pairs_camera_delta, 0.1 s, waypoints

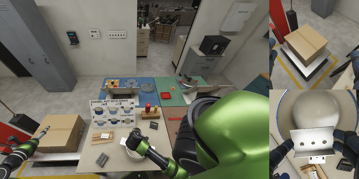R 10 394 741, 0 71 70, -19 69 -70, 67, tips 0 -44 145, 12 40 146, -12 40 146. L -581 271 551, -59 -6 80, 71 -50 49, 126, tips 0 75 145, 12 -74 147, -12 -74 147. Base. Camera 1848, 0 -71 -71

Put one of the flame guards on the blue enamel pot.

R: position x=+39 y=+12 z=-7 rotation rx=+0.0 ry=+1.2 rz=+1.2 grip=-14 thumb thumb_x=+0 thumb_y=+12 thumb_z=-1 index index_x=+0 index_y=-9 index_z=-1 middle middle_x=+0 middle_y=-9 middle_z=-1 | L: position x=+0 y=+0 z=+0 | base forward=+0 left=+0 turn_left=-0.1
